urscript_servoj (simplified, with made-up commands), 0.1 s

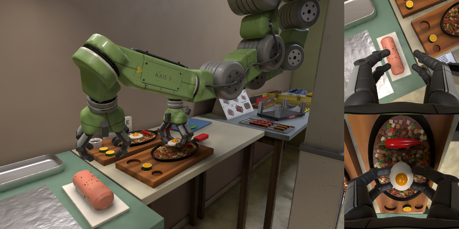R joints -57 10 41 43 142 116 15, 346 218 53, -1 0 -100, -100 -6 1, 39, tips 18 -28 131, 18 27 131, -18 27 131, -18 -27 131. L joints 78 -16 69 51 85 -140 50, 285 552 149, 45 -21 -86, -43 -90 0, 49, tips 18 33 147, 18 -33 147, -18 -33 147, -18 33 146. Torso joints 833. Base. Camera -191 801 365, 67 -70 -23, -72 -69 1
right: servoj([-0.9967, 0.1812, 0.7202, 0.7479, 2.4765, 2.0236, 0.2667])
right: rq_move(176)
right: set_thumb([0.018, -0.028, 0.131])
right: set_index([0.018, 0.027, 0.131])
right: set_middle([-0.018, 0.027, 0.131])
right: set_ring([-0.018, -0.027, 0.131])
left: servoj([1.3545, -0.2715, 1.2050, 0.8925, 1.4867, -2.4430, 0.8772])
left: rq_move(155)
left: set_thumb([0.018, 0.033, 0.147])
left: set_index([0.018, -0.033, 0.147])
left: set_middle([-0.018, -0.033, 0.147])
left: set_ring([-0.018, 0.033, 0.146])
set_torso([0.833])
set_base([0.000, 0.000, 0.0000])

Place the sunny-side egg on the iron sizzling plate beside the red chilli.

right: servoj([-1.0067, 0.1891, 0.7177, 0.7296, 2.4476, 2.0231, 0.2400])
right: rq_move(206)
right: set_thumb([0.018, -0.025, 0.130])
right: set_index([0.018, 0.023, 0.130])
right: set_middle([-0.018, 0.022, 0.129])
right: set_ring([-0.018, -0.022, 0.129])
left: set_thumb([0.018, 0.032, 0.147])
left: set_middle([-0.018, -0.033, 0.146])
left: set_ring([-0.018, 0.033, 0.147])
set_base([0.000, 0.000, -0.0001])
